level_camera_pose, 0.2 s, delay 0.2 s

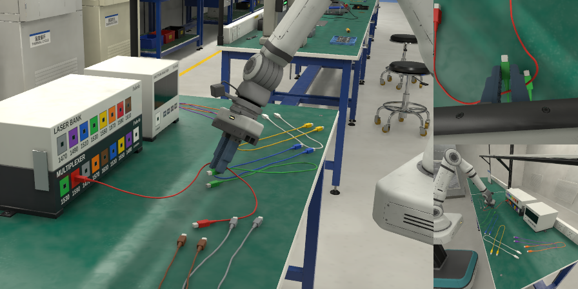R 15 458 1214, -41 87 -28, -57 -1 82, 11. Base. Camera 521, 1 32 95, 100 -3 0
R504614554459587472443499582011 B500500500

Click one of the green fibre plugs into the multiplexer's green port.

R482605544453586482463499593000
